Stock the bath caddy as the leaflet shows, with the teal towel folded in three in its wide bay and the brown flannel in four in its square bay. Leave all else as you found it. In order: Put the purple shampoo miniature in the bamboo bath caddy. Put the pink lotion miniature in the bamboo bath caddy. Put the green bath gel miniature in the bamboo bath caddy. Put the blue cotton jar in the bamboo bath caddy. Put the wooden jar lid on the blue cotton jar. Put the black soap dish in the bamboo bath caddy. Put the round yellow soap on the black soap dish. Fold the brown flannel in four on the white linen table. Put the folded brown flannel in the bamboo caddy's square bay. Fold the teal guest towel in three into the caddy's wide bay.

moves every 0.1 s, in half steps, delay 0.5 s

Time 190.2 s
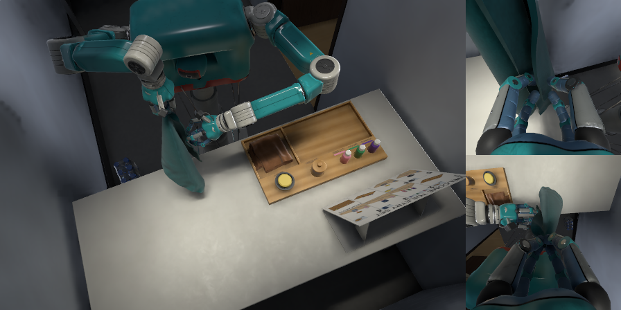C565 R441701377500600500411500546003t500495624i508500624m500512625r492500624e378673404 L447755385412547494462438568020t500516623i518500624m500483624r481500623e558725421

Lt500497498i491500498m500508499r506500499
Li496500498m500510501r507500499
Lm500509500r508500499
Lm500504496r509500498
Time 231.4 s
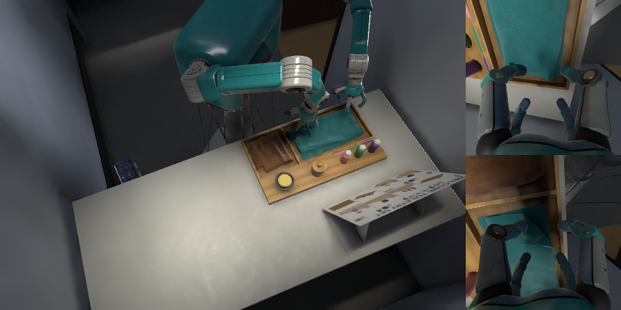C565 R552817433486599507551501586057t500465623i536500623m500536623r464500623e532702403 L606815454507598481409514539069t500541623i541500623m500459623r458500623e603733530

R504506495501464496500t500506499i492500498m500492498r508500498 L501470493504500501500
R505506497501464496500t500499502i501500502m500501502r499500502 L502470494504500501500
R504506498501466496500t500503500i495500499m500495499r505500499 L501470493506500502500
R504506495501466496500t500509497i487500495m500487495r513500495 L500468490506500502500
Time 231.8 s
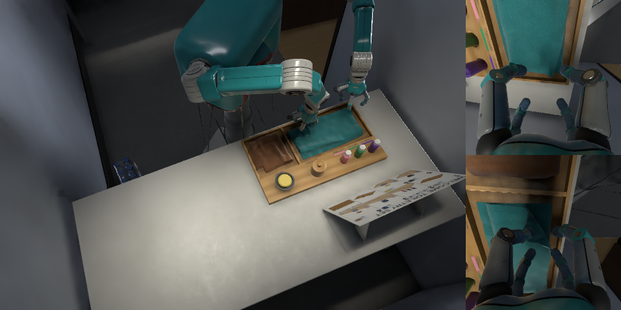C565 R553818432487599506532499595038t500474623i526500623m500526623r473500623e532703402 L606810452506599484409512539069t500541623i541500623m500459623r458500623e603730528

R502506494502466497500t500499500i502500501m500503501r498500501 L502468491504500501500
R504506495502466497500 L502470494504500501500
R502508497501464496500t500494502m500509503 L501470493503500502500
R502506497501464496500 L501468493504500501500
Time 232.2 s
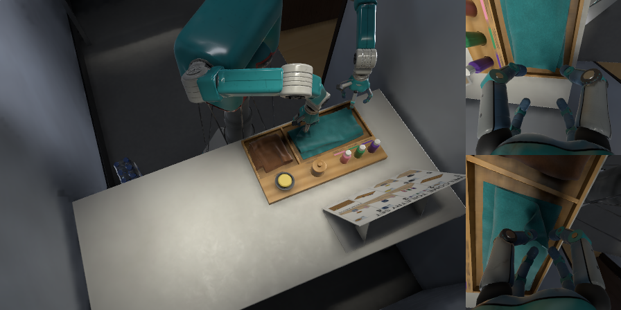C565 R554819431489599504505497600029t500478623i521500622m500520622r479500622e533705400 L607803451505599487409510540069t500541623i541500623m500459623r458500623e602726526

R502506497502466497500 L502468491504500501500
R504506495502466497500 L502468491506500502500
R504506495501466496500 L501470493506500502500
R505506497502466494500 L501470493504500501500
